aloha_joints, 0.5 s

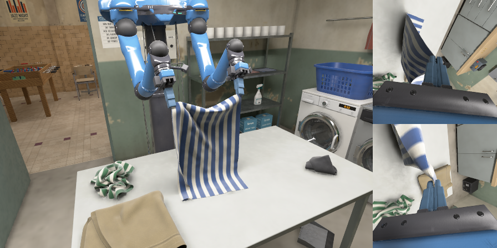R joints -6 29 110 -3 -107 94, 640 -166 1224, 53 1 -85, 85 0 53, 3. L joints -2 25 114 12 -104 -77, 628 155 1225, 56 -21 -80, 83 15 54, 2. Torso joints 837. Base. Camera 1393 -415 1476, -85 35 -39, 39 92 -3
[-0.032, 0.441, 1.988, 0.202, -1.811, -1.342, 0.02, -0.108, 0.500, 1.919, -0.053, -1.861, 1.646, 0.03, 0.837, 0.000, 0.000, 0.000]

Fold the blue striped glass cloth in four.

[-0.030, 0.644, 1.852, 0.200, -1.851, -1.333, 0.00, -0.101, 0.689, 1.786, -0.054, -1.870, 1.635, 0.02, 0.837, 0.000, 0.000, 0.000]
